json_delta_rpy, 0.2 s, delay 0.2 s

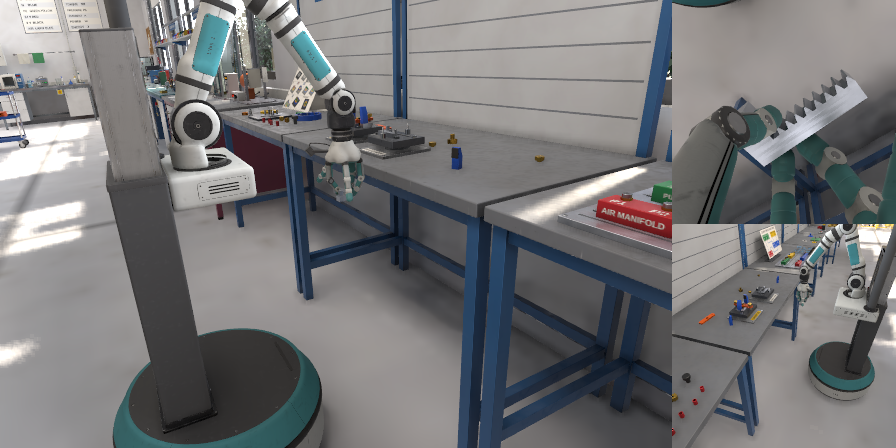R 444 -28 769, 1 0 -100, 100 -4 1, 21, tips 0 -16 150, 113 -37 129, 10 15 148, -13 17 149, -113 -37 129. Base. Camera -99 -1179 1150, 38 86 -35, 90 -42 -6

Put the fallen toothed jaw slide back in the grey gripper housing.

{"arm": {"position": {"x": -0.2, "y": 0.7, "z": 15.9}, "grip": 0.04}}
